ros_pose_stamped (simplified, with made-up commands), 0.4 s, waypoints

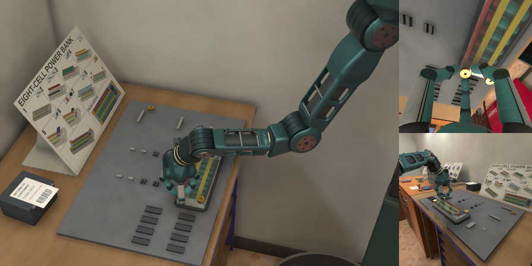R 455 263 59, -1 0 -100, -100 -6 1, 27, tips 0 -22 152, 19 11 152, -19 11 152. Base. Camera -82 1148 1267, 35 -64 -68, -88 -47 0
pose: {position: {x: 0.4546, y: 0.2625, z: 0.0586}, orientation: {x: 0.727, y: -0.687, z: -0.003, w: 0.005}}
gripper: {position: 0.0271}
thumb: {thumb_x: 0.0000, thumb_y: -0.0218, thumb_z: 0.1523}
index: {index_x: 0.0189, index_y: 0.0109, index_z: 0.1522}
middle: {middle_x: -0.0189, middle_y: 0.0109, middle_z: 0.1520}
base: {forward: 0.0000, left: 0.0000, turn_left: 0.000}

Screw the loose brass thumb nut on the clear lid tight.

pose: {position: {x: 0.4561, y: 0.2629, z: 0.0589}, orientation: {x: 0.832, y: -0.554, z: -0.002, w: 0.000}}
gripper: {position: 0.0274}
thumb: {thumb_x: 0.0000, thumb_y: -0.0211, thumb_z: 0.1521}
index: {index_x: 0.0190, index_y: 0.0110, index_z: 0.1522}
middle: {middle_x: -0.0184, middle_y: 0.0107, middle_z: 0.1517}
base: {forward: 0.0001, left: 0.0000, turn_left: 0.000}
